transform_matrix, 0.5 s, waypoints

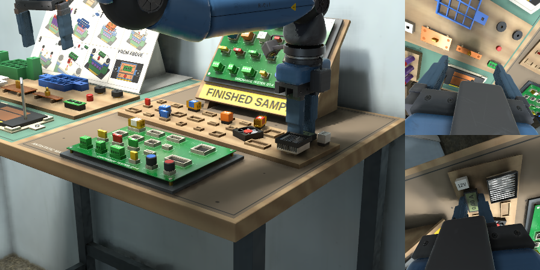R 568 -411 850, 0 0 -100, -98 18 0, 24. L 532 174 957, 9 -1 -100, 14 -99 2, 94. Base. Camera -413 -874 1217, 78 53 -33, 56 -83 -2
right matrix: -0.184 -0.983 0.000 0.568 -0.983 0.184 0.003 -0.411 -0.003 0.001 -1.000 0.850; gripper: 0.024
left matrix: 0.987 0.139 0.087 0.532 0.140 -0.990 -0.007 0.174 0.085 0.019 -0.996 0.957; gripper: 0.094
base: 0.000 0.000 0.000

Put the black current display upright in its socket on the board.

right matrix: -0.180 -0.984 0.001 0.556 -0.984 0.180 0.002 -0.405 -0.002 -0.001 -1.000 0.879; gripper: 0.000
